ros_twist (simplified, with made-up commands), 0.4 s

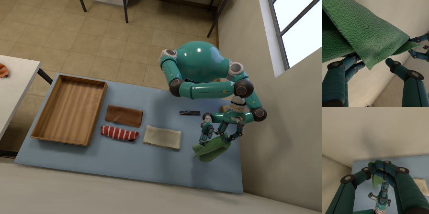R 600 74 486, 70 9 -71, 1 -99 -11, 0, tips 0 -6 143, 12 6 145, -12 6 145. L 579 47 314, 79 -25 56, -53 17 83, 47, tips 0 32 145, 12 -32 147, -12 -31 146. Base. Camera 757 -272 1117, -38 4 -92, -13 99 10

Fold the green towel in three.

right_twist: {linear: {x: 0.000, y: 0.000, z: 0.000}, angular: {x: 0.00, y: 0.00, z: 0.00}}
right_gripper: {position: 0.000}
right_thumb: {thumb_x: 0.000, thumb_y: 0.000, thumb_z: 0.000}
right_index: {index_x: 0.000, index_y: 0.000, index_z: 0.000}
right_middle: {middle_x: 0.000, middle_y: 0.000, middle_z: 0.000}
left_twist: {linear: {x: 0.001, y: 0.013, z: -0.005}, angular: {x: 0.00, y: 0.00, z: 0.00}}
left_gripper: {position: 0.044}
left_thumb: {thumb_x: 0.000, thumb_y: 0.004, thumb_z: 0.003}
left_index: {index_x: 0.000, index_y: 0.000, index_z: 0.000}
left_middle: {middle_x: 0.000, middle_y: -0.003, middle_z: 0.001}
cmd_vel: {linear: {x: 0.000, y: 0.000}, angular: {z: 0.000}}
